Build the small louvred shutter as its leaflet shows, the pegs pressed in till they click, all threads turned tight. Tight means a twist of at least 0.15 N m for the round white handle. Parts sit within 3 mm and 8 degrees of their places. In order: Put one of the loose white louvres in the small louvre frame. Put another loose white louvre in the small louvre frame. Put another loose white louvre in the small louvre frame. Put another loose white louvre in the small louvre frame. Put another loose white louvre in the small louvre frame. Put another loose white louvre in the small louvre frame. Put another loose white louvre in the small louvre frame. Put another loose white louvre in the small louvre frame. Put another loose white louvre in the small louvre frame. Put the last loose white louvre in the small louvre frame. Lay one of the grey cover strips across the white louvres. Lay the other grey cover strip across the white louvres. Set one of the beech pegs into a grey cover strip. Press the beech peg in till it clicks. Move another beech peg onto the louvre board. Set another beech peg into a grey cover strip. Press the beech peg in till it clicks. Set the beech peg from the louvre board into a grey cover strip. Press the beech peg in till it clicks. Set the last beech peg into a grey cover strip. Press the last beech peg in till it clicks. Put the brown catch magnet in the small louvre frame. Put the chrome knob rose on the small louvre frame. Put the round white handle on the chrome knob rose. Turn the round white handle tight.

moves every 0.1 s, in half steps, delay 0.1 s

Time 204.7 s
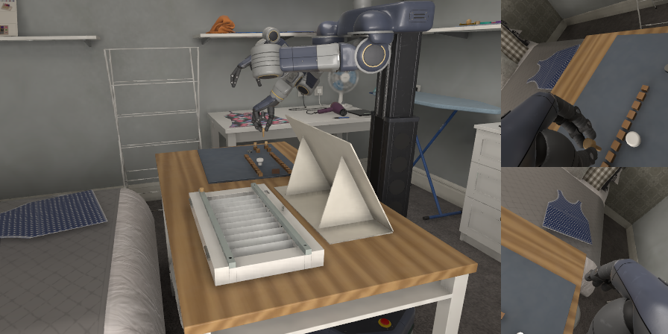C518 R494541670500600500400500491096t515488623i521606624m504606625r487607622l472604602e568544700 L510577606500600501595501470005t515463624i524441625m506443625r490458556l478458551e512510524

L486466375500488498500e539468377
L488472372500488498500e554470373
L488476372498488500500e569472373
L486480373498490500500e586472381
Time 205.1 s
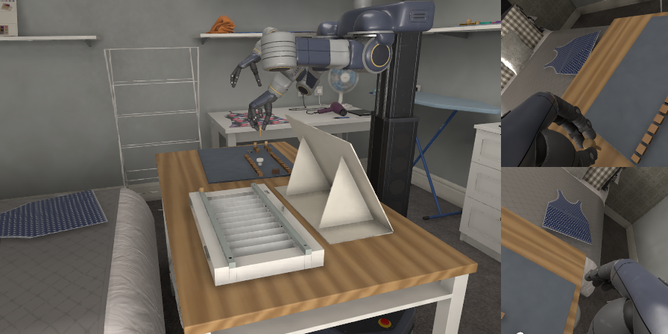C518 R494541670500600500400500491096t515488623i521606624m504606625r487607622l472604602e568544700 L507570578500600501598500479005t515463624i524441625m506443625r490458556l478458551e520503496

L486486373500490500500e605474384
L488490372500488500500e615478401
L487496370500488500500e625480415
L485500371500488500500e628482433
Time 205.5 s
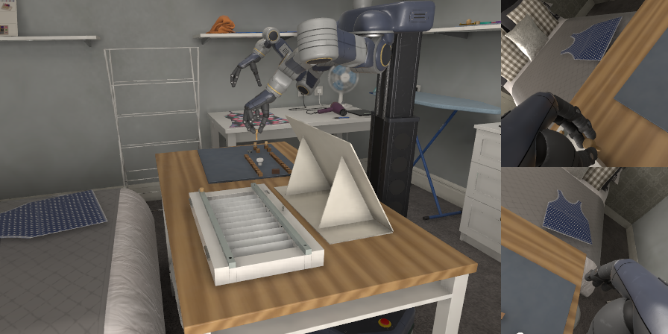C518 R494540669500600500400500491096t515488623i521606624m504606625r487607622l472604602e568544700 L503567547500600500599500488005t515463624i524441625m506443625r490458556l478458551e550496466

L485506371498488500500e620484450
L485512371498488500500e610486466
L486516373500488500500e596490480
L486520375500488500500e579492489
